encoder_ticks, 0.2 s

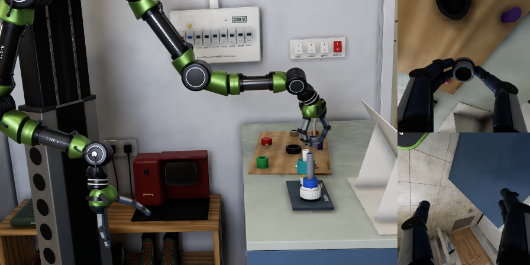R joints -25 -31 103 -17 -75 -21, 295 -145 834, 47 28 -83, 42 76 50, 126, tips 0 -75 146, 12 74 147, -12 74 147. L joints 29 26 65 -19 -54 -150, 599 536 959, 1 0 -100, 60 80 0, 34, tips 0 27 145, 12 -26 147, -12 -23 146. Torso joints 796. Base. Camera 1333 -1200 1500, -56 79 -26, 82 57 -5
1759,1694,3221,1853,1200,1806,126,0,-75,146,12,74,147,-12,74,147,2374,2339,2789,1834,1429,347,34,0,27,145,12,-26,147,-12,-23,146,796,0,0,2048

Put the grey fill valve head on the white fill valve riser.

1759,1695,3220,1853,1200,1805,126,0,-75,146,12,74,147,-12,74,147,2298,2350,2846,1744,1298,503,19,0,16,142,12,-17,145,-12,-18,145,796,0,0,2048
